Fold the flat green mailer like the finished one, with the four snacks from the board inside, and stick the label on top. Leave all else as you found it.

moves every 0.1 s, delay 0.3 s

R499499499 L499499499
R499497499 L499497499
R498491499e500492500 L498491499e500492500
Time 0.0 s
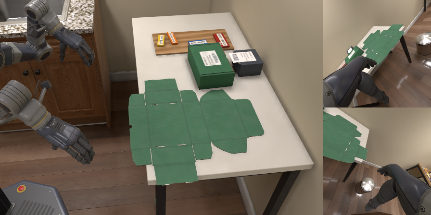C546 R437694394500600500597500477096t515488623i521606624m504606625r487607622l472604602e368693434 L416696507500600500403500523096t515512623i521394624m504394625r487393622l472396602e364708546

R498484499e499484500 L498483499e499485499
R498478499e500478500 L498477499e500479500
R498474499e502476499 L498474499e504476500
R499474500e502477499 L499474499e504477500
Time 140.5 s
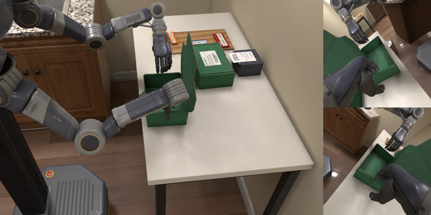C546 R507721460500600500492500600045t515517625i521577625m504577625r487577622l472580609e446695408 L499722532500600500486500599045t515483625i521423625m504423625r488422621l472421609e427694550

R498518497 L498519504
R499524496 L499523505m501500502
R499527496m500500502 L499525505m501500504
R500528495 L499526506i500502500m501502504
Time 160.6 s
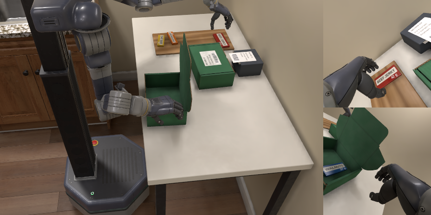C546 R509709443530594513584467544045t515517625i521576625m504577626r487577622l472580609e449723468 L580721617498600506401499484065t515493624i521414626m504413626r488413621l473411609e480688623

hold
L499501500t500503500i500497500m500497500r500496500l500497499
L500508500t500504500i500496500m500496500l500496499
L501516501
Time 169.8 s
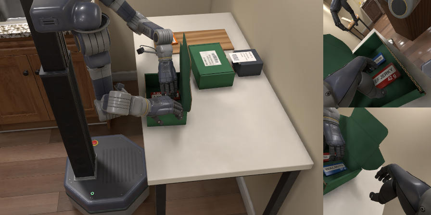C546 R509709443530594514584467544045t515517625i521576625m504577626r487577622l472580609e449723468 L506736509507600501492500600069t515495625i521411625m504411625r487411622l473409608e473707602

L494479520500493501500e498498512
L490492537499488502500e476511523
L486496554499482502500e458519530
L484496564499479502500e446522530
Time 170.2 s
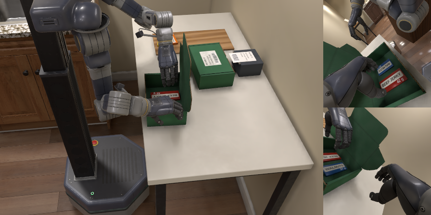C546 R509709443530594514584467544045t515517625i521576625m504577626r487577622l472580609e449723468 L506717510507600501491500600069t515495625i521411625m504411625r487411622l473409608e483700602

L483495566499478503500e439521524
L485496565500477503500e436518515
L489498564500477503500e437515506
L494500564501475502500e443512498
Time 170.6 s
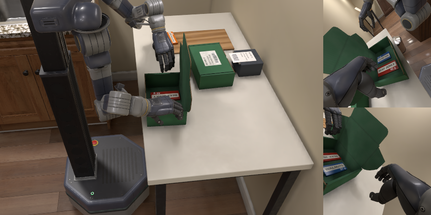C546 R509709443530594514584467544045t515517625i521576625m504577626r487577622l472580609e449724468 L501714531505600500467501594069t515495625i521411625m504411625r487411622l473409608e465707614

L504503564502472501500
L513506565502470501500
L519508565502469501500
L522509564503468500500
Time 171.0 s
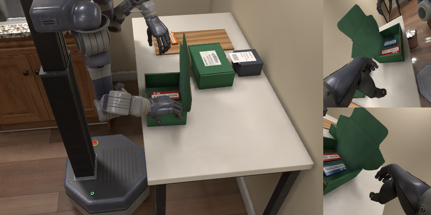C546 R508709443530594514584467544045t515517625i521576625m504577626r487577622l472580609e449723468 L496713560501600500435501576069t515495625i521411625m504411625r487411622l473409608e437714616

L523510563503467499500
L523509563503467499500e497498503
L523509563503467499500e503495510
L521508559503470499500e506495511
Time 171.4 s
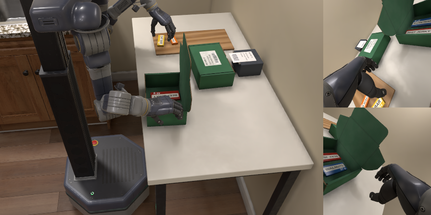C546 R509709443530594514584467544045t515517625i521576625m504577626r487577622l472580609e449723468 L503716588500600502408499538069t515495625i521411625m504411625r487411622l473409608e426717612

L517507546502476499500
L511504531502484499500
L505501514
L501500503501498500500
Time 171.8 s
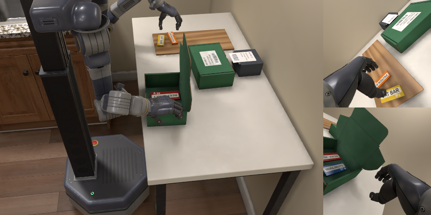C546 R509709443530594514584467544045t515517625i521576625m504577626r487577622l472580609e449723468 L513720615499600505400499491069t515495625i521411625m504411625r487411622l473409608e427715615

hold
hold
hold
L500508500t500499500i500503500m500503500r500503500l500503501
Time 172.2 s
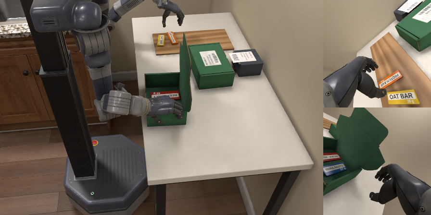C546 R509709443530594514584467544045t515517625i521576625m504577626r487577622l472580609e449723468 L516721623498600506403500476069t515495625i521411625m504411625r487411622l473409608e428714617

L500517500t500491500i500505500m500505500r500505500l500508501
L501525500i500505500r500505500
L501530500t500497499i500505500m500505500r500505500l500505500
L500530499500501500500t500498499i500505500m500505500r500505500l500502500e491509476
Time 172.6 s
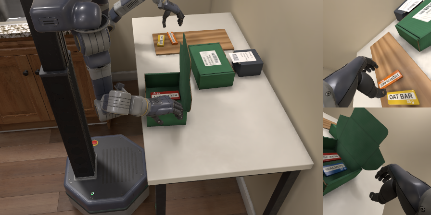C546 R509709443530594514584467544045t515517625i521576625m504577626r487577622l472580609e449723468 L516722623498600506403500476068t515495625i521412625m504412625r487411622l473409608e428715615

L500525499t500497500i500502500m500501500e493506480
L500518500t500485499i500507500m500503500e496505483
L499512500t500497500i500502500m500501500e497504487
L499506500t500503500e498502494
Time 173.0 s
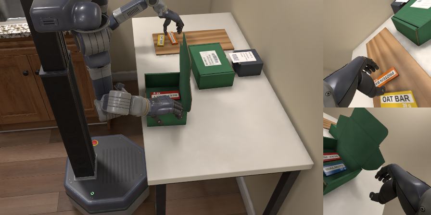C546 R509709443530594514584467544045t515517625i521576625m504577626r487577622l472580609e449723468 L517735623498600506403499476055t515488624i521418625m504418625r488418622l473417609e424719605

Li500498500e499500499
hold
hold
Lt500496500i500504500m500504500r500504500l500503500
